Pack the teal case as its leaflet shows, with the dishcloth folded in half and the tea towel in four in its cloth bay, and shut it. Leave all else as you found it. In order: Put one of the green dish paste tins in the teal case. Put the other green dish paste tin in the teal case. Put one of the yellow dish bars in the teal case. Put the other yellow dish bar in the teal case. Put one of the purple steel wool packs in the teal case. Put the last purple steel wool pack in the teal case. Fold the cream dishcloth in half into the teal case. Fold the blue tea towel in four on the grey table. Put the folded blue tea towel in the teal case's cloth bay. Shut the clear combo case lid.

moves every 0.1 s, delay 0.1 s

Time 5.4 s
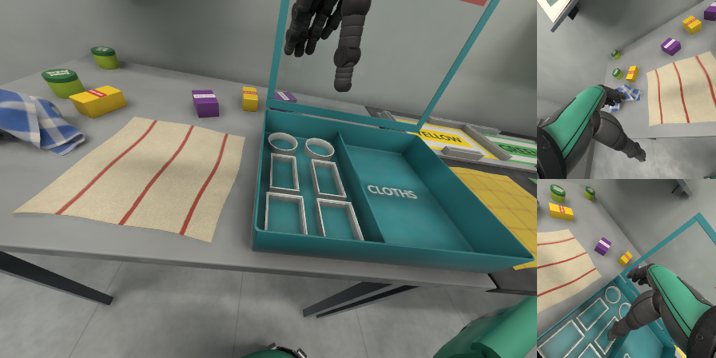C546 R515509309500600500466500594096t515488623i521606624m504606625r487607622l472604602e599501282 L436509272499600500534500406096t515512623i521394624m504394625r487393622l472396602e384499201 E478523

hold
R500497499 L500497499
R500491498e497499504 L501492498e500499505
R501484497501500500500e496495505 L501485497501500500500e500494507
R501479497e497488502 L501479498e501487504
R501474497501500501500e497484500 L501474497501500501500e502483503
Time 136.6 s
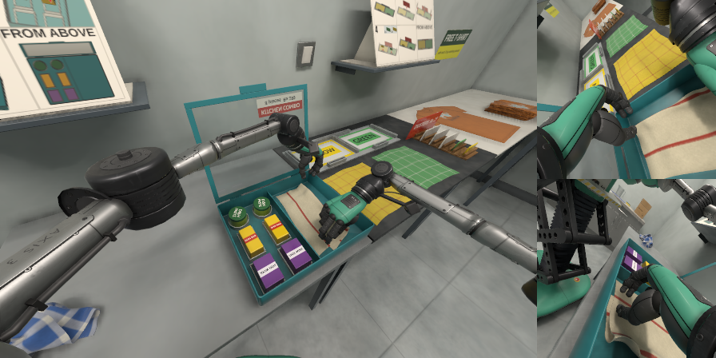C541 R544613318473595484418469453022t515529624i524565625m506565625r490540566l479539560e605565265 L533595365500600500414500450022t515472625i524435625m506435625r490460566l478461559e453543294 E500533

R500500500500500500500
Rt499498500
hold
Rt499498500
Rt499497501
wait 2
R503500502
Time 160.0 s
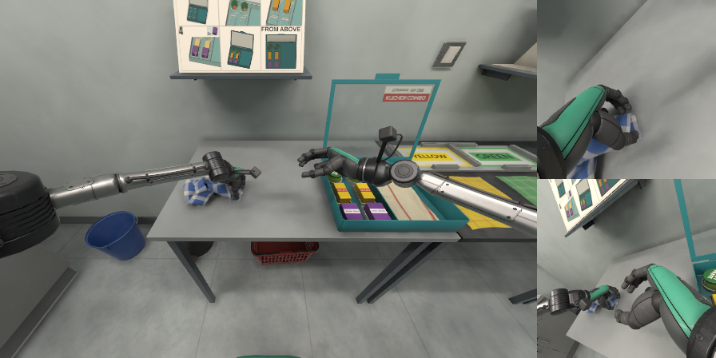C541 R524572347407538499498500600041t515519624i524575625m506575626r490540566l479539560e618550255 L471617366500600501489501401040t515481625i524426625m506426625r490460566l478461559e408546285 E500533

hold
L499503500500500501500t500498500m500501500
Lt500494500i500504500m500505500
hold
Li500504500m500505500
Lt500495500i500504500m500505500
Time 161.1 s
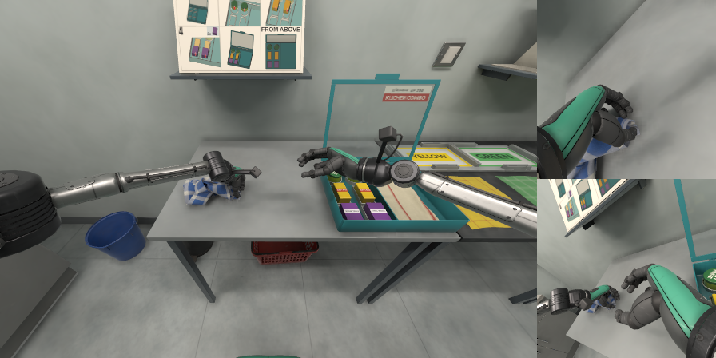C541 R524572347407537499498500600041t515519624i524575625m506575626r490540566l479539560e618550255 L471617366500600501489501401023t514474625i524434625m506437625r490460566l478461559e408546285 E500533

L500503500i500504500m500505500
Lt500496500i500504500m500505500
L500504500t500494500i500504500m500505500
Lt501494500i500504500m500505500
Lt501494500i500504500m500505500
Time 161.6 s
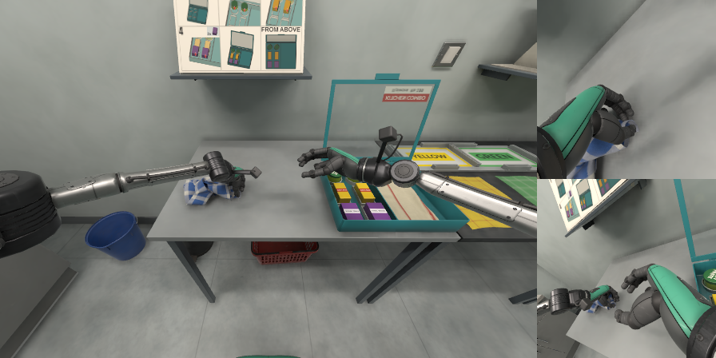C541 R524572347407537499498500600041t515519624i524575625m506575626r490540566l479539560e618550255 L471617366500600501489501401011t514469625i524440625m506445626r490460566l478461559e408546285 E500533

Lt501492499i500504500m500506499
L499503500t501492499i500504500m500506499
Lt501492499i500505500
Lt501497499i500505500m500504499
Li500506499m500502499
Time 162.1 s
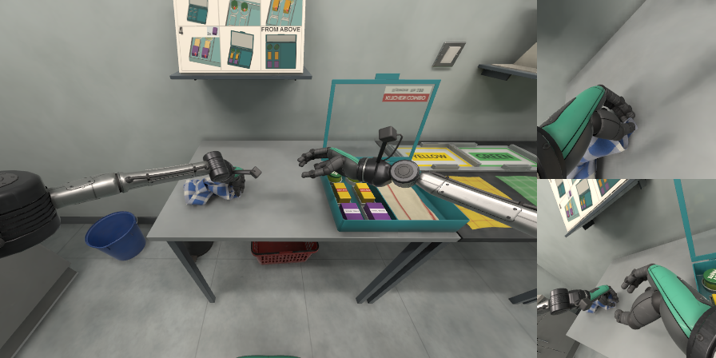C541 R524572347407537499499500600041t515519624i524575625m506575626r490540566l479539560e618550255 L471617366500600501489501401002t514465626i524446626m507450626r490460566l478461559e408546285 E500533

Li499507499
L500504500t501488497i498504498m499505497
Lt502479494i497506497m498509496r500500497l501500498
Lt503472490i497509496m498513494
Li498508496m498513493r500500497l501500497
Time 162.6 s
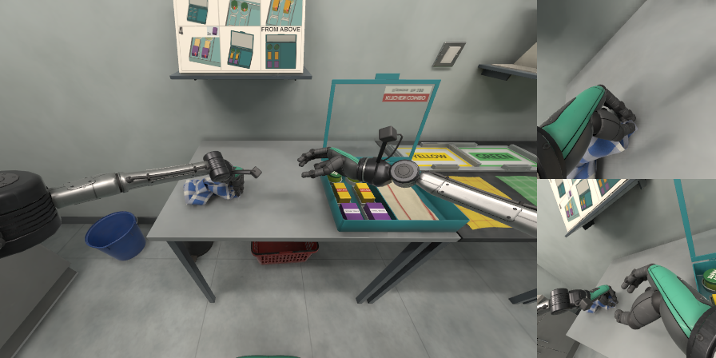C541 R524572347407537499498500600041t515519624i524575625m506575626r490540566l479539560e618550255 L471617366500600501489501401000t514465625i523451625m507450626r490460565l479461559e408546285 E500533

Li498508496r500500497
Lt504472489i498508496r500500497l501500498
Li498508496m496513493r500500497l500500498
Lr500500497l500500498
L500500500t503471489l500500498
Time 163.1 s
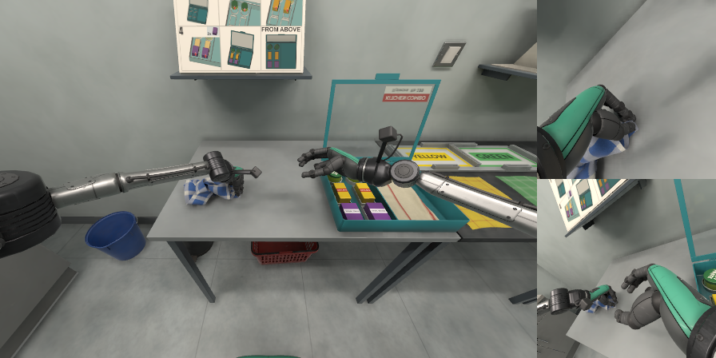C541 R524572347407538499498500600041t515519624i524575625m506575626r490540566l479539560e618550255 L471617366500600501489501401000t515465626i524452625m509450626r490460561l479461555e408546285 E500533

L500493500m497514493r500499498l500499498
L499485500500500499500r500499498l500499498
L499479499500500499500
L499478499r499499499l500499499
L500484499
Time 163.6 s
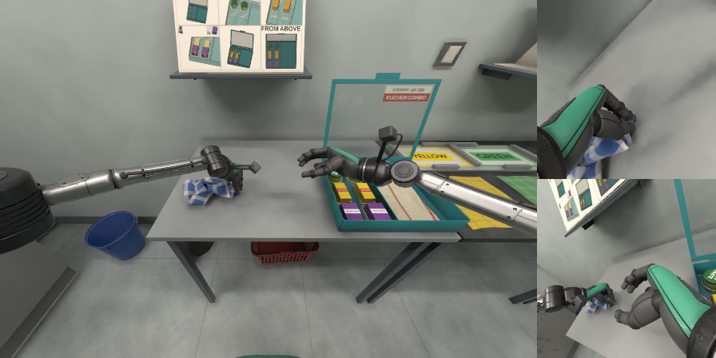C541 R524572347407537499498500600041t515519624i524575625m506575626r490540566l479539560e618550254 L471612366500600501489501401000t515465626i524453625m505451627r490459557l479460552e407544284 E500533

Lr500499499l500499499
L501499500499500500500r500498499
L500500500
hold
hold
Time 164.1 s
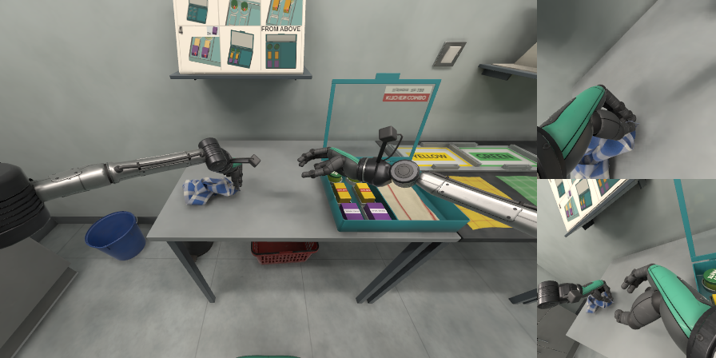C541 R524572347407538499499500600041t515519624i524575625m506575626r490540566l479539560e618550254 L471608366500600500489500401000t515465626i524453625m505452626r490457556l478458551e406543284 E500533

L500491499
L501478498
L502462497e495482499
R500499500500501500500 L501452496e494478498
L502446496e496477498
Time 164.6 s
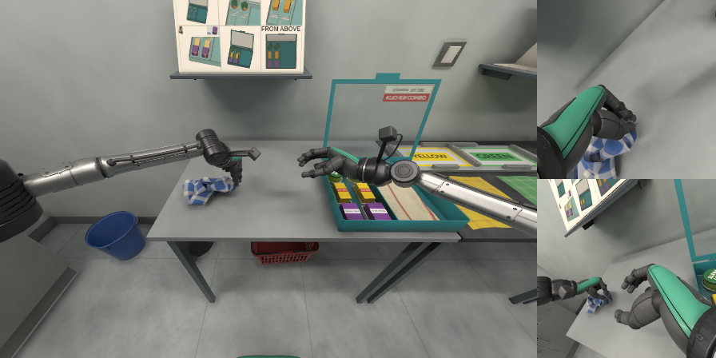C541 R524572347407537499498500600041t515519624i524575625m506575626r490540566l479539560e618550254 L472599365500600501489501401000t515465626i524453625m505452626r490457556l478458551e405539284 E500533

L502444495500500499500e497478498
L502444495501501499500e498479498
L502445494501502499500e496480496
L502445494502503498500e497480496
L502445493502504497500
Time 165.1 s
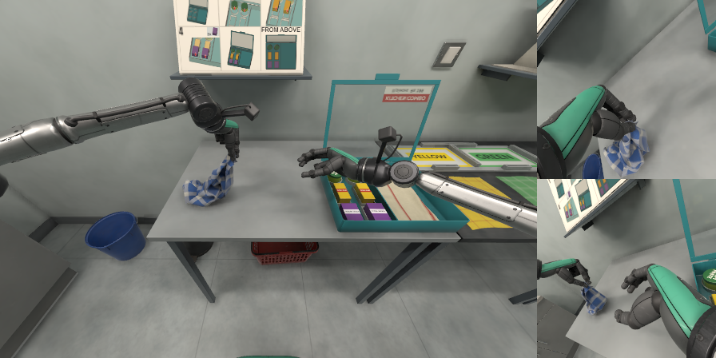C541 R524572347407537499499500600041t515519624i524575625m506575626r490540566l479539560e618550254 L472571363501600502488502401000t515465626i524453625m505452626r490457556l478458551e403528282 E500533

L503444491503505495500
L503446490503506495500
L503446490504508494500
L502445490505509493500e493487492
L502445490506509493500e494486492
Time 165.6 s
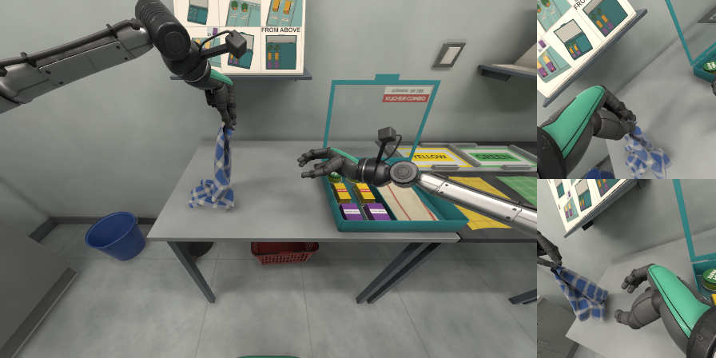C541 R524573347407537499499500600041t515519624i524575625m506575626r490540566l479539560e618550255 L474543359510599508478510403000t515465626i524453625m505452626r490457556l478458551e400521279 E500533

R500500499 L502446490506509493500e496488493
L503445490505509493500e498488494
L503446489505509493500
L503446489505509493500
L503447490505509492500
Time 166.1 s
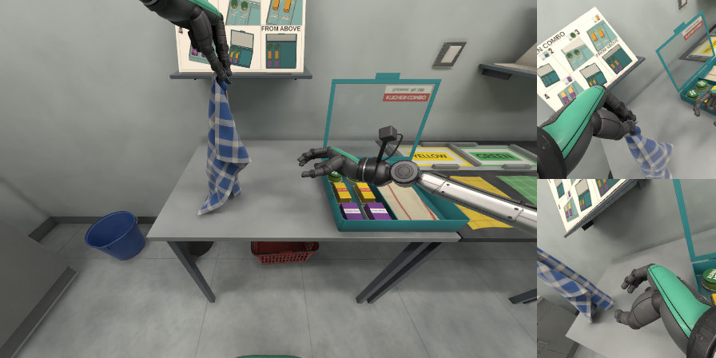C541 R524572347407537499499500600041t515519624i524575625m506575626r490540566l479539560e619550254 L476514354524596515465523409000t515465626i524453625m505452626r490457556l478458551e398514276 E500533

L503448490505508493500
L502451491505507493500
L502460492504506495500e505488498
L501472495503505496500
L501484497502503498500
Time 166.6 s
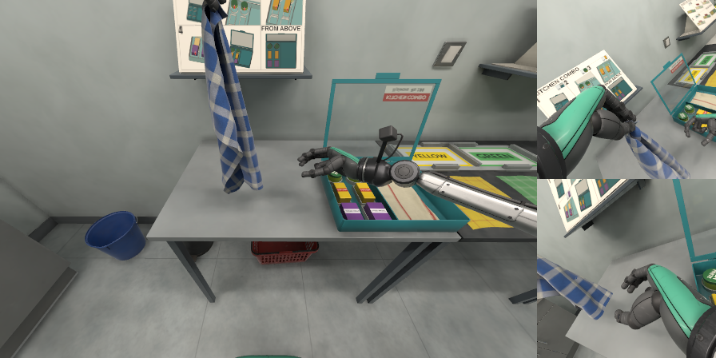C541 R524572347407538499499500600041t515519624i524575625m506575626r490540566l479539560e618550254 L478488349537591519456535417000t515465626i524453625m505452626r490457556l478458551e401508276 E500533

hold
L500499500
hold
hold
hold
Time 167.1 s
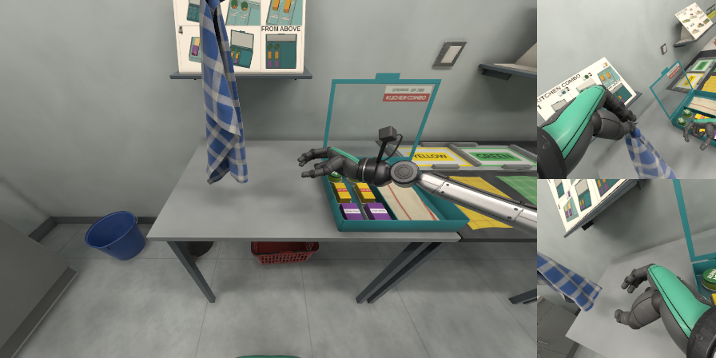C541 R524572347407538499499500600041t515519624i524575625m506575626r490540566l479539560e618550254 L478484348539590519455537419000t515465626i524453625m505452626r490457556l478458551e402507276 E500533

hold
hold
hold
hold
hold
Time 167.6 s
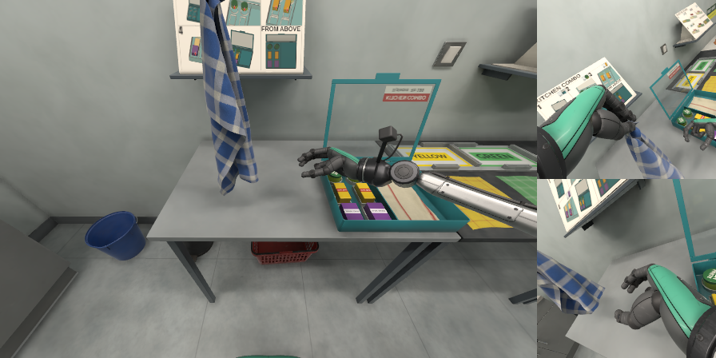C541 R524572347407538499499500600041t515519624i524575625m506575626r490540566l479539560e618550254 L478484348539590519455537419000t515465626i524453625m505452626r490457556l478458551e402507276 E500533

hold
hold
hold
hold
hold
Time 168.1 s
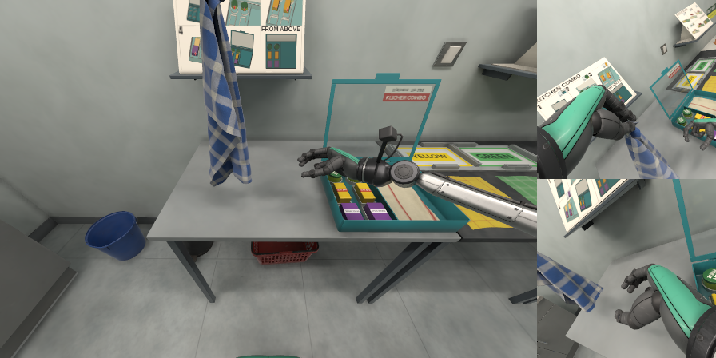C541 R524572347407538499499500600041t515519624i524575625m506575626r490540566l479539560e618550254 L478484348539590519455537419000t515465626i524453625m505452626r490457556l478458551e402507276 E500533

hold
hold
hold
hold
hold
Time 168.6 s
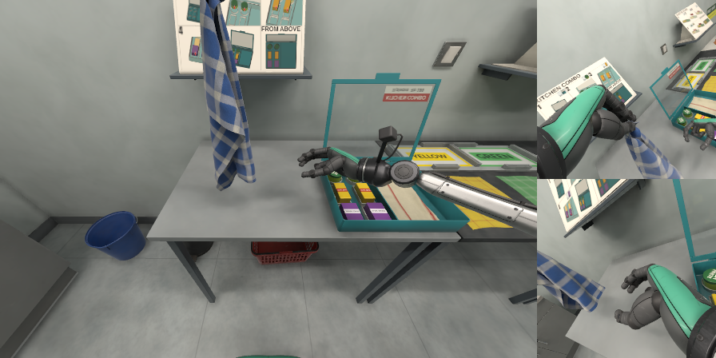C541 R524572347407538499499500600041t515519624i524575625m506575626r490540566l479539560e618550254 L478484348539590519455537419000t515465626i524453625m505452626r490457556l478458551e402507276 E500533

hold
hold
hold
hold
hold
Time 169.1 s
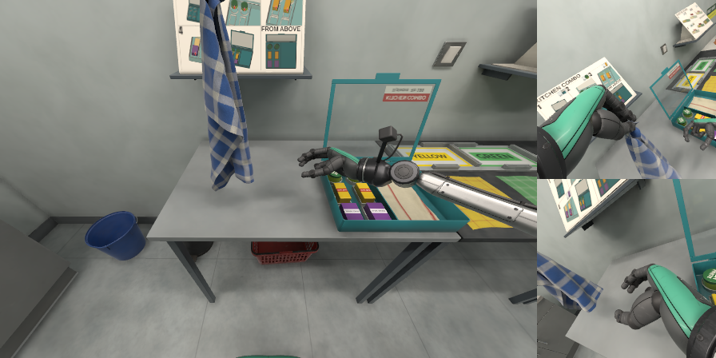C541 R524572347407538499499500600041t515519624i524575625m506575626r490540566l479539560e618550254 L478484348539590519455537419000t515465626i524453625m505452626r490457556l478458551e402507276 E500533

hold
hold
hold
hold
hold
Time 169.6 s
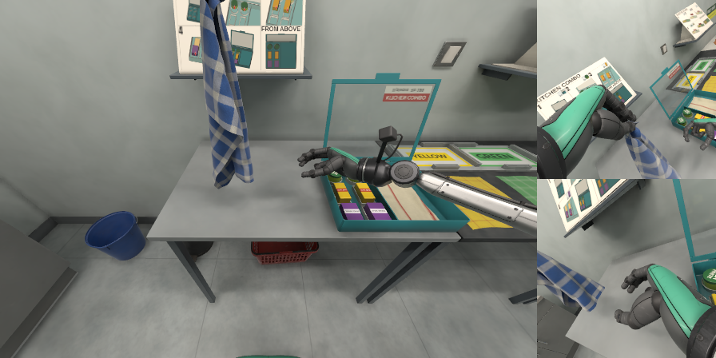C541 R524572347407538499499500600041t515519624i524575625m506575626r490540566l479539560e618550254 L478484348539590519455537419000t515465626i524453625m505452626r490457556l478458551e402507276 E500533

hold
hold
hold
hold
hold
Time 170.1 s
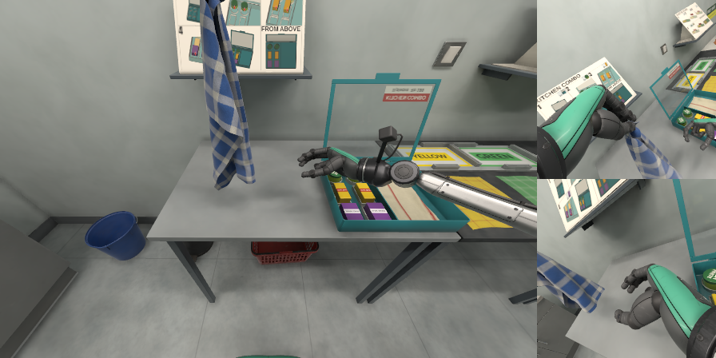C541 R524572347407538499499500600041t515519624i524575625m506575626r490540566l479539560e618550254 L478484348539590519455537419000t515465626i524453625m505452626r490457556l478458551e402507276 E500533

hold
hold
hold
hold
hold
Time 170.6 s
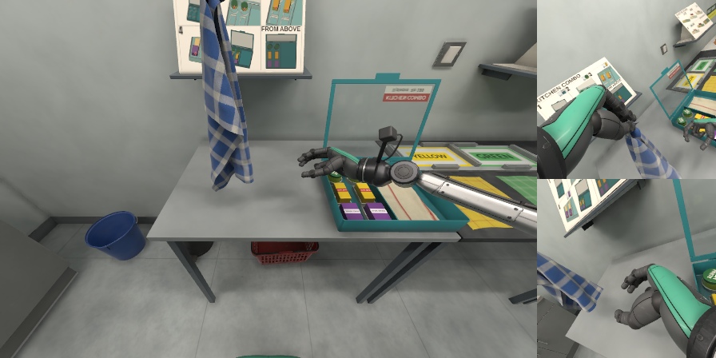C541 R524572347407538499499500600041t515519624i524575625m506575626r490540566l479539560e618550254 L478484348539590519455537419000t515465626i524453625m505452626r490457556l478458551e402507276 E500533

hold
hold
hold
hold
hold
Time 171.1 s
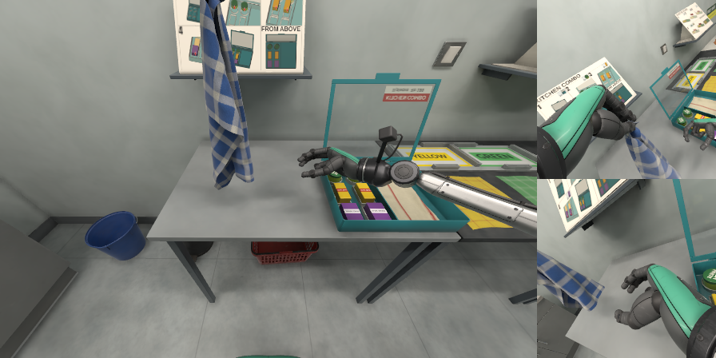C541 R524572347407538499499500600041t515519624i524575625m506575626r490540566l479539560e618550254 L478484348539590519455537419000t515465626i524453625m505452626r490457556l478458551e402507276 E500533

hold
hold
hold
hold
hold
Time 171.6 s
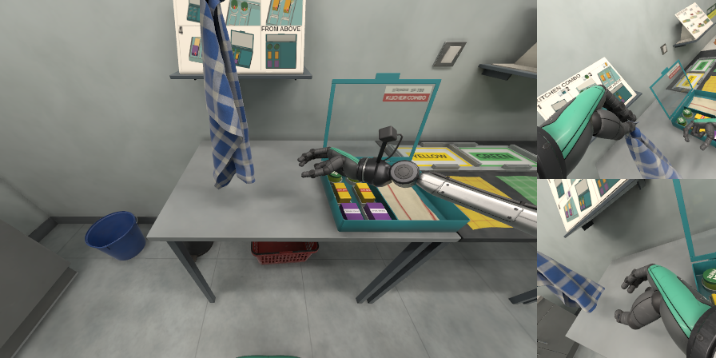C541 R524572347407538499499500600041t515519624i524575625m506575626r490540566l479539560e618550254 L478484348539590519455537419000t515465626i524453625m505452626r490457556l478458551e402507276 E500533

hold
hold
hold
hold
hold
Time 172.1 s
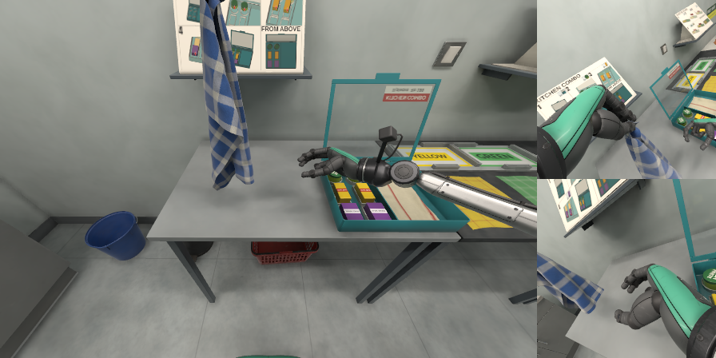C541 R524572347407538499499500600041t515519624i524575625m506575626r490540566l479539560e618550254 L478484348539590519455537419000t515465626i524453625m505452626r490457556l478458551e402507276 E500533

hold
hold
hold
hold
hold
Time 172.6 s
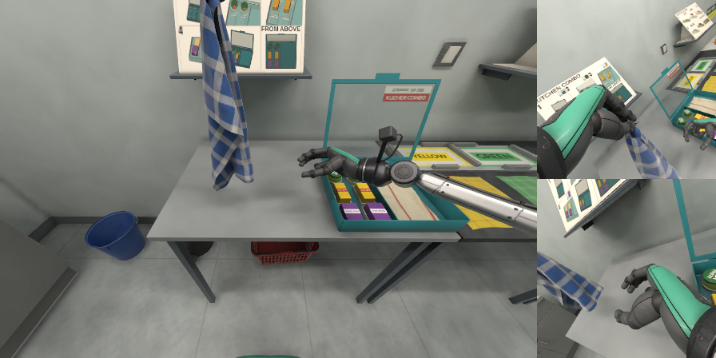C541 R524572347407538499499500600041t515519624i524575625m506575626r490540566l479539560e618550254 L478484348539590519455537419000t515465626i524453625m505452626r490457556l478458551e402507276 E500533

hold
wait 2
Re499507498
Re497515497
Re496520496
R500499500e495522496
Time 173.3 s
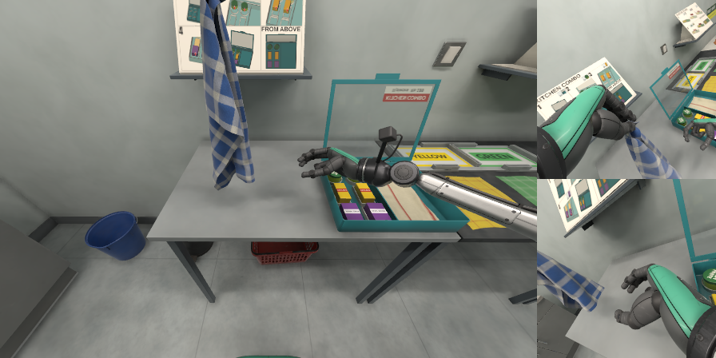C541 R524572347407538499499500600041t515519624i524575625m506575626r490540566l479539560e618553254 L478484348539590519455537419000t515465626i524453625m505452626r490457556l478458551e402507276 E500533

Re493524495
Re491526495
Re488528495 Li497508496
R500500500e486531495
Re482532495
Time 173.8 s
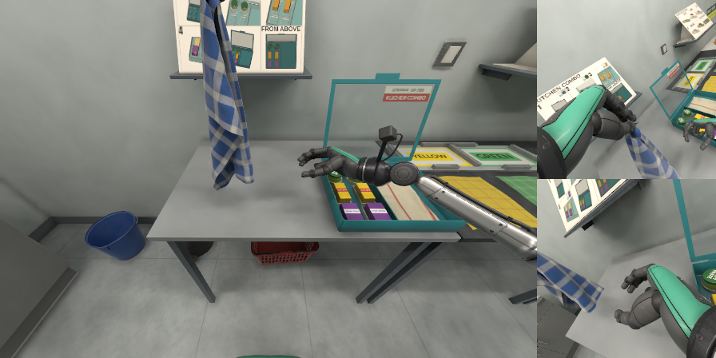C541 R524572347407538499499500600041t515519624i524575625m506575626r490540566l479539560e614565251 L478484348539590519455537419000t515465626i524453625m505452626r490457556l478458551e402507276 E500533

Re479534495
Re475534496
R499499500e470535497
R500498501e466533498
Re462531498
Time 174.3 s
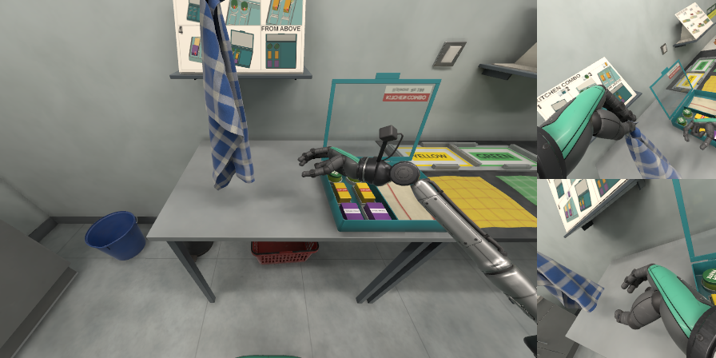C541 R524572347407538499499500600041t515519624i524575625m506575626r490540566l479539560e602583249 L478484348539590519455537419000t515465626i524453625m505452626r490457556l478458551e402507276 E500533

Re459529499
R499500500500501500500e464522500
Re480511500
R500499500
hold
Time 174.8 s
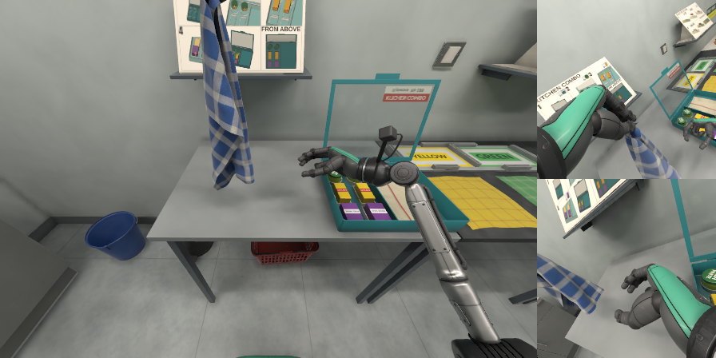C541 R524573347407537500500501600041t515519624i524575625m506575626r490540566l479539560e585595248 L478485348539590519455537419000t515465626i524453625m505452626r490457556l478458551e402507276 E500533

hold
hold
hold
R490505502500497503500 L502497499
R480512504500495506500 L504495498
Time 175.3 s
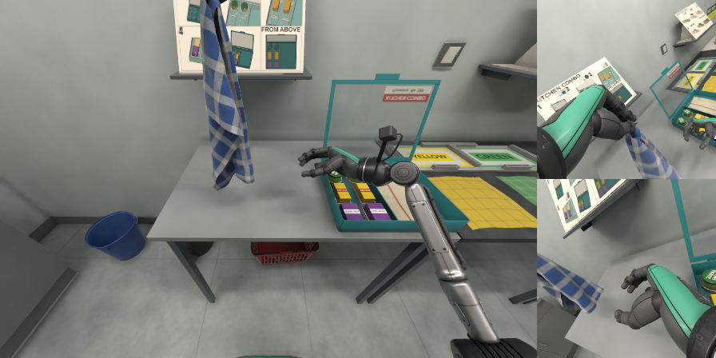C541 R524573347407537499499500600041t515519624i524575625m506575626r490540566l479539560e585595248 L478485348539590519455537419000t515465626i524453625m505452626r490457556l478458551e402507276 E500533

R470519506499493508500 L507493497
R465522508499492510500 L507491497
R462524509499491511500 L508490497
R461525508499491511500 L508490496
R459525506498491510500e479499515 L509490496
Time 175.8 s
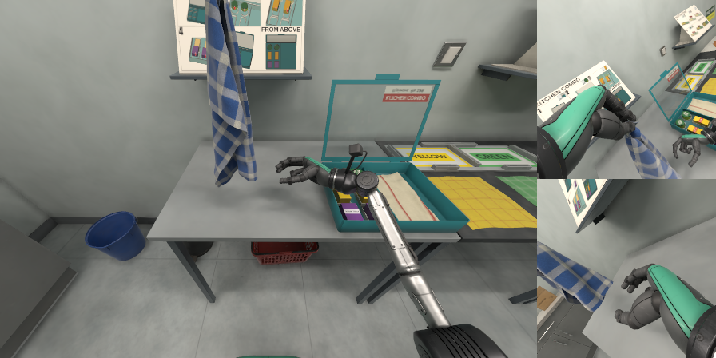C541 R507583350403521485485500599041t515519624i524575625m506575626r490540566l479539560e574598252 L482481347539590519455537419000t515465626i524453625m505452626r490457556l478458551e405504277 E500533

R459523505498492510500e489494517 L509489496
R459520502499494507500e495493516 L511488496
R459517498500496505500e495494512 L511487496
R460513493e497496508 L512487495
R464510491e496498503 L511487495
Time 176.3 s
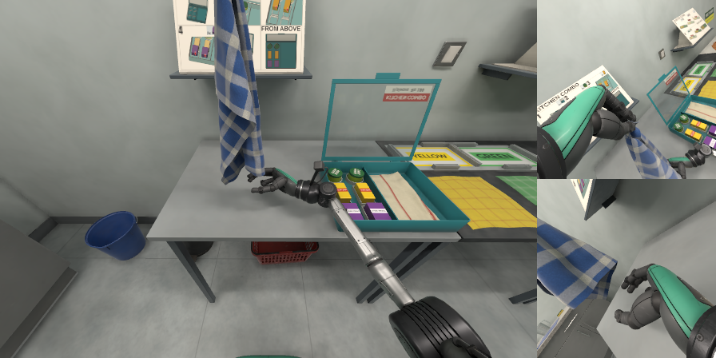C541 R486593351404507473473499596041t515519624i524575625m506575626r490540566l479539560e566595260 L487474345539590519455537419000t515465626i524453625m505452626r490457556l478458551e409500277 E500533

R472507491 L509490496
R481504493 L506493497
R490502497 L503497499500500499500
hold
hold
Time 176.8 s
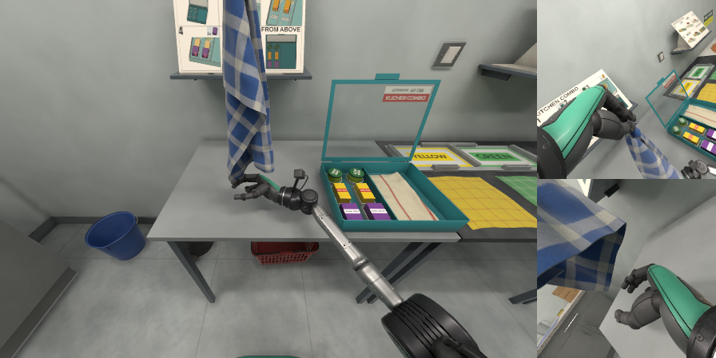C541 R475596348404507473473499596041t515519624i524575625m506575626r490540566l479539560e563595261 L491471344540590519455537419000t515465626i524453625m505452626r490457556l478458551e413497278 E500533

hold
L500499499
hold
hold
hold
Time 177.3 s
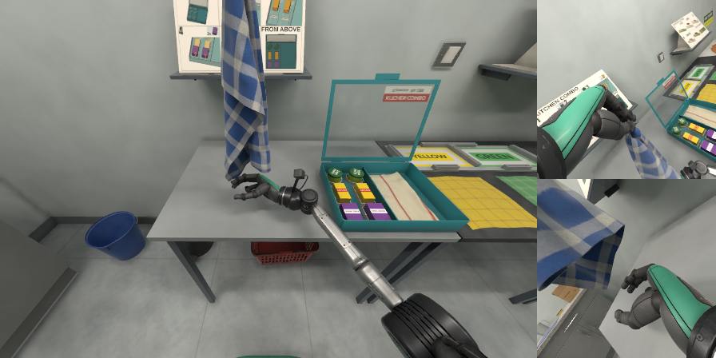C541 R475596348404507473473499596041t515519624i524575625m506575626r490540566l479539560e563595261 L490471344540590519455537419000t515465626i524453625m505452626r490457556l478458551e413497278 E500533

hold
hold
hold
hold
hold
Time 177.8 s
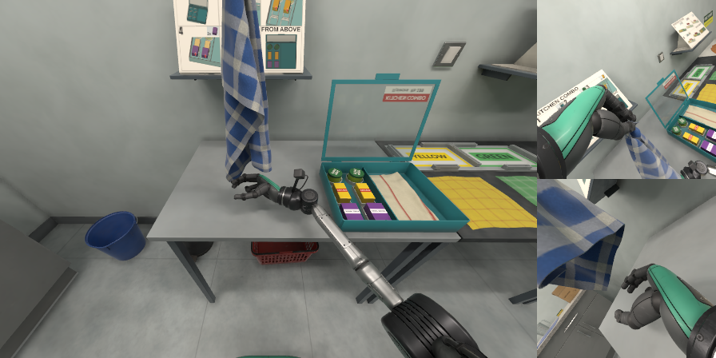C541 R475596348404507473473499596041t515519624i524575625m506575626r490540566l479539560e563595261 L490471344540590519455537419000t515465626i524453625m505452626r490457556l478458551e413497278 E500533

hold
hold
hold
hold
hold
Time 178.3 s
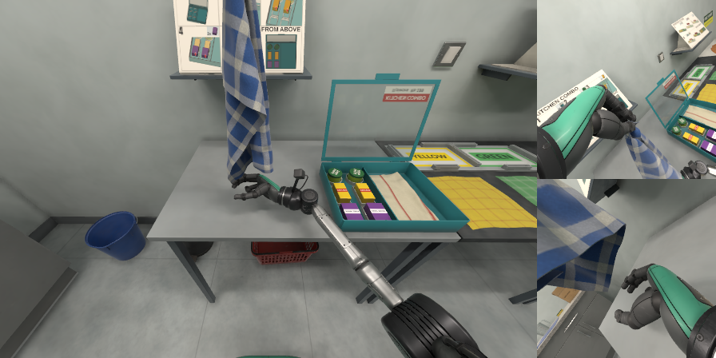C541 R475596348404507473473499596041t515519624i524575625m506575626r490540566l479539560e563595261 L490471344540590519455537419000t515465626i524453625m505452626r490457556l478458551e413497278 E500533

hold
hold
hold
hold
hold
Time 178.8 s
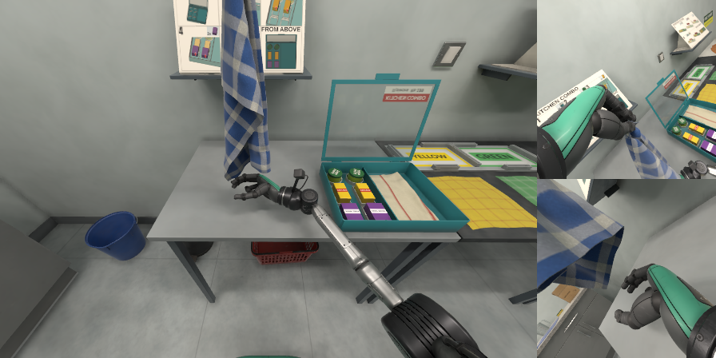C541 R475596348404507473473499596041t515519624i524575625m506575626r490540566l479539560e563595261 L490471344540590519455537419000t515465626i524453625m505452626r490457556l478458551e413497278 E500533

hold
hold
hold
hold
hold
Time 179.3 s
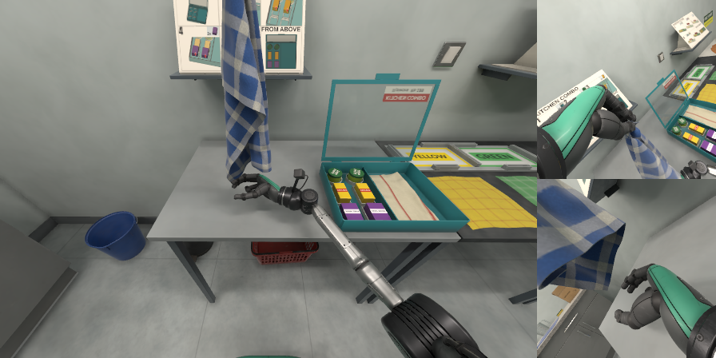C541 R475596348404507473473499596041t515519624i524575625m506575626r490540566l479539560e563595261 L490471344540590519455537419000t515465626i524453625m505452626r490457556l478458551e413497278 E500533

hold
hold
hold
hold
hold
hold
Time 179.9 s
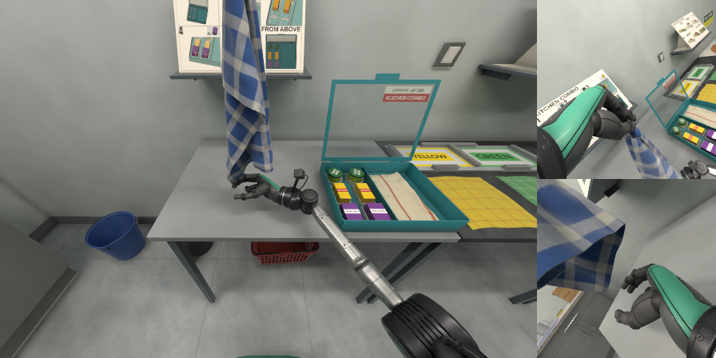C541 R475596348404507473473499596041t515519624i524575625m506575626r490540566l479539560e563595261 L490471344540590519455537419000t515465626i524453625m505452626r490457556l478458551e413497278 E500533

hold
hold
hold
hold
hold
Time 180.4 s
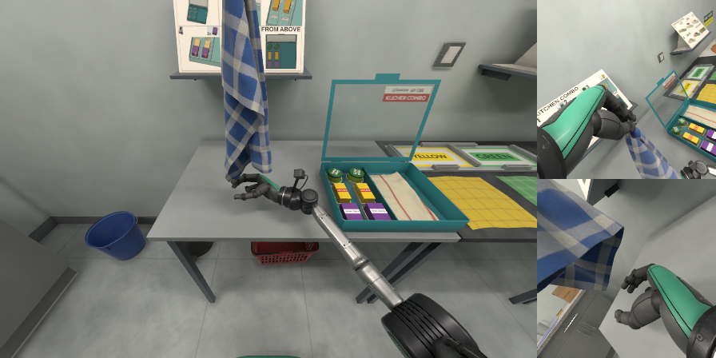C541 R475596348404507473473499596041t515519624i524575625m506575626r490540566l479539560e563595261 L490471344540590519455537419000t515465626i524453625m505452626r490457556l478458551e413497278 E500533

hold
R500499501499495501500t500502500i500499500m500498499
R499498502499489501500t501504500
R497497504499485500500t501508499i500497500m500496499r500500499l500500498
R496496504499483500500t500502500i500499500m500499500r499500500l500500499
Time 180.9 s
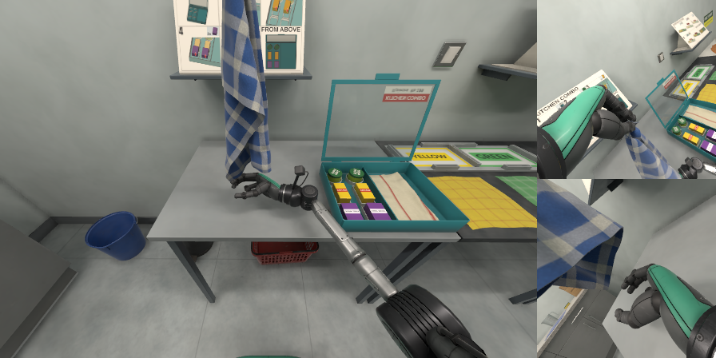C541 R475595348407506464464500593037t515522624i524574625m506573625r490540566l479539560e562594264 L490471344540590519455537419000t515465626i524453625m505452626r490457556l478458551e413497278 E500533

R497491502500485501500t500498500i500499500
R497486500500489501500r500500501l500500501
R497482499500494500500
R497479498
R497479498
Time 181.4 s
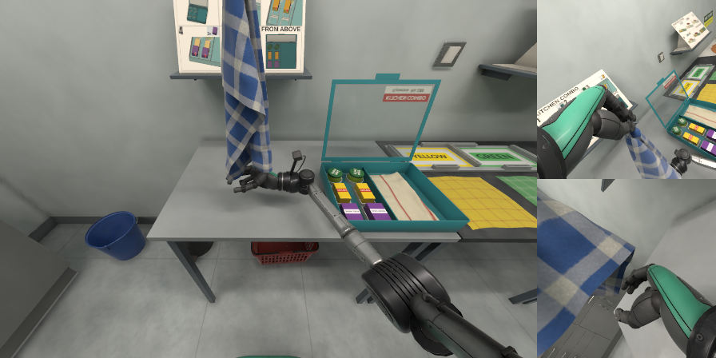C541 R473589348416505446446500584036t515521624i524572625m506572625r490540566l478539560e556585275 L490471344540590519455537419000t515465626i524453625m505452626r490457556l478458551e413497277 E500533

R497482498
R498489499
hold
hold
hold
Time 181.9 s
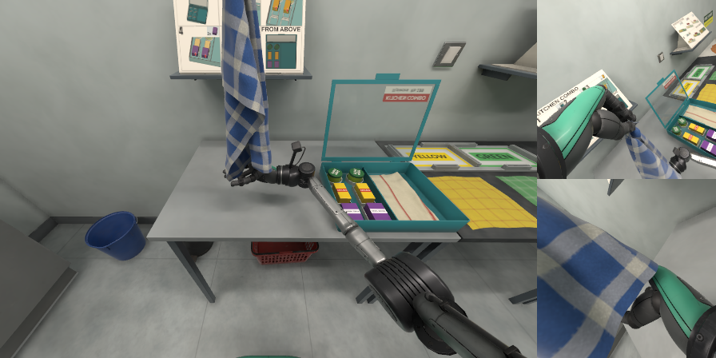C541 R472583347416505446446500584036t515521624i524572625m506572625r490540566l478539560e558585275 L490471344540590519455537419000t515465626i524453625m505452626r490457556l478458551e413497278 E500533

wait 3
Rt500503500i500497500m500497500
Rt500505500i500495500m500496500
Rm500496500
Rt500504500i500495500m500496500
Rt500504500i500495500m500496500
Rt500504500i500495500m500496500
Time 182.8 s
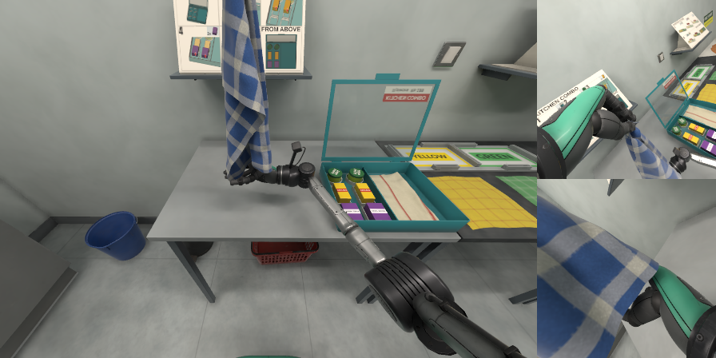C541 R472583347416505446446500584026t515526624i524567625m506567625r490540566l478539560e558585275 L490471344540590519455537419000t515465626i524453625m505452626r490457556l478458551e413497278 E500533

Rt500504500i500495500m500496500
Rt500504500i500495500m500496500
Rt500504500i500495500m500496500
Rt500504500i500495500m500495500
Rt500504500i500495500m500495500
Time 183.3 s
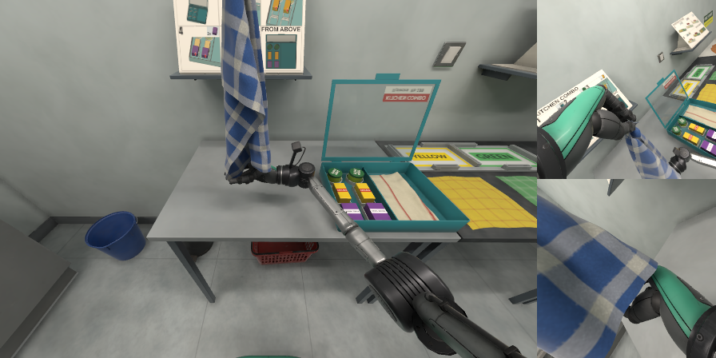C541 R472583347416505446446500584013t515532624i524559625m506561625r490540566l478539560e558585275 L490471344540590519455537419000t515465626i524453625m505452626r490457556l478458551e413497278 E500533

Rt499504500i500495500m500495500
Rt499504500i500494500m500495500
Rt500504500m500495500
Rt500505500i500496499m500495500
Rt500505500i500495498m500495500
